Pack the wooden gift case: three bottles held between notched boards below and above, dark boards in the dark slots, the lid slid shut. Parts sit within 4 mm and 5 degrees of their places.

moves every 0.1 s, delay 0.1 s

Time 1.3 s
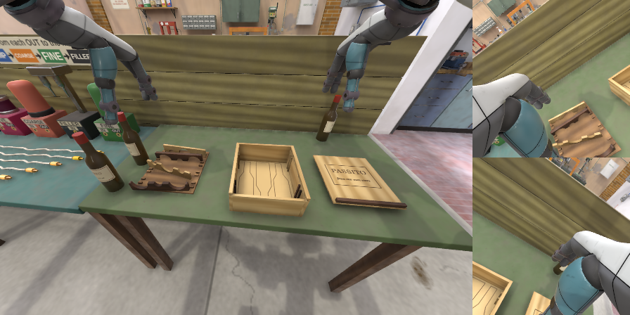C539 R566534357500600500514500599119t521486652i530630654m506630655e647527269 L437534343500600501486501401119t522514652i530370654m506370654e340534277

hold
R500497500 L500497500
R500491499e498500503 L500491499e504503506
R500483499e496496504 L500483499e507502510
R500476500e496488503 L500478500e508496510
R500472500e495484503 L500473500e509492511
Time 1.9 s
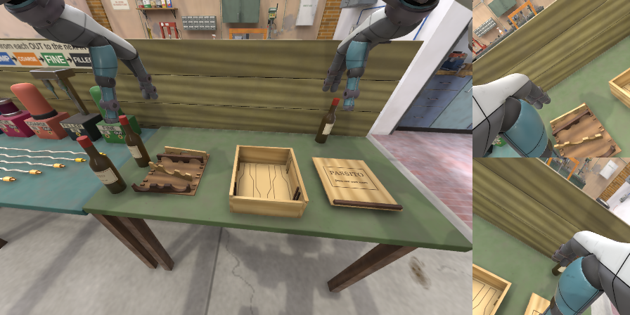C539 R566533358500600500514500599119t521486652i530630654m506630655e646530271 L437534344500600501486501401119t522514652i530370654m506370654e342540282

R500472499e495482503 L500472499e509490511
R499476500501500500500e497483501 L501476500e507490508
R500479500e498483500 L501479500e506489506
R500479500e497482500 L500478500e506488505
R500478500e497481500 L500478500e506488505
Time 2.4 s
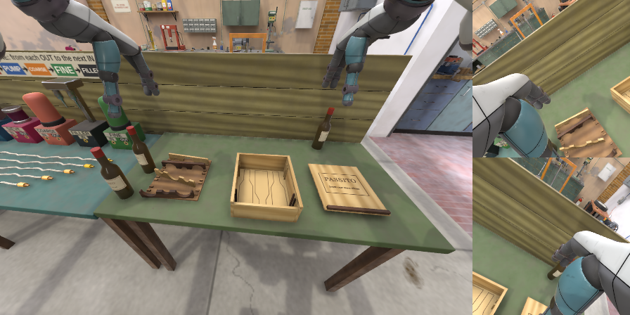C539 R567531361500600501514499599119t521486652i530630654m506630655e645533275 L438532346500600501486501401119t522514652i530370654m506370654e347545289

R500479500e497481500 L500479501e506488505
R500481501e497482500 L500481501e506489504
R500487501e498484499 L501486501e505491502
R500495501499500500500e499492500 Le505499503
Re499500501
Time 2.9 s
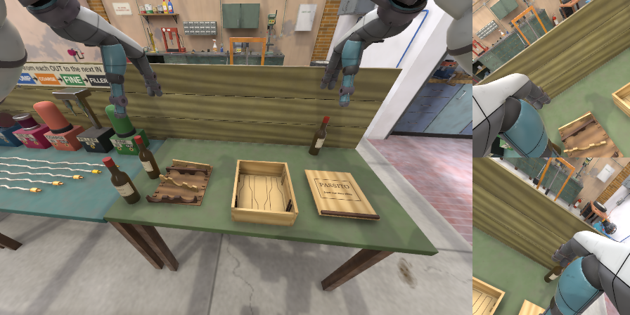C539 R567534364500600500514500599119t521486652i530630654m506630655e644536277 L438535350500600501486501401119t522514652i530370654m506370654e350552294

R500502501
R500498501
L500499500
hold
B495497501
